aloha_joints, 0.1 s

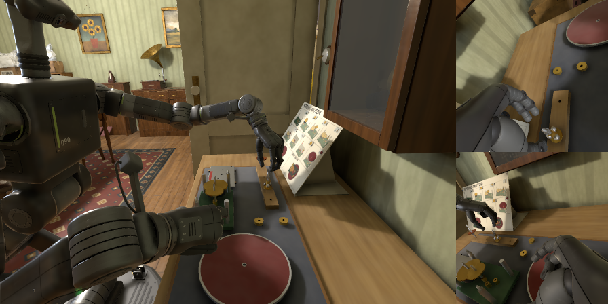R joints 26 31 11 102 81 -83 22, 496 -242 146, -11 81 -57, 99 14 0, 47, tips 15 4 124, 16 89 125, 6 44 74, -10 40 66, -22 39 60. L joints 78 16 -51 53 73 -69 -30, 680 84 113, 1 -2 -100, -58 82 -2, 36, tips 15 -20 125, 24 -72 125, 6 -70 125, -10 -40 66, -22 -39 60. Torso joints 202. Base. Camera 568 -627 431, -3 94 -35, 100 2 -3
[1.365, 0.285, -0.893, 0.932, 1.270, -1.205, -0.520, 0.38, 0.015, -0.020, 0.125, 0.024, -0.072, 0.125, 0.006, -0.070, 0.125, -0.010, -0.040, 0.066, -0.022, -0.039, 0.060, 0.462, 0.546, 0.193, 1.783, 1.416, -1.452, 0.383, 0.49, 0.015, 0.004, 0.124, 0.016, 0.089, 0.125, 0.006, 0.044, 0.074, -0.010, 0.040, 0.066, -0.022, 0.039, 0.060, 0.202, 0.000, 0.000, 0.000]

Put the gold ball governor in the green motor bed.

[1.340, 0.282, -0.893, 0.924, 1.262, -1.179, -0.535, 0.30, 0.015, -0.025, 0.125, 0.024, -0.069, 0.125, 0.006, -0.069, 0.125, -0.010, -0.040, 0.067, -0.021, -0.039, 0.060, 0.462, 0.546, 0.193, 1.783, 1.416, -1.452, 0.382, 0.49, 0.015, 0.004, 0.124, 0.016, 0.089, 0.125, 0.006, 0.043, 0.075, -0.010, 0.040, 0.067, -0.021, 0.039, 0.059, 0.202, 0.000, 0.000, 0.000]
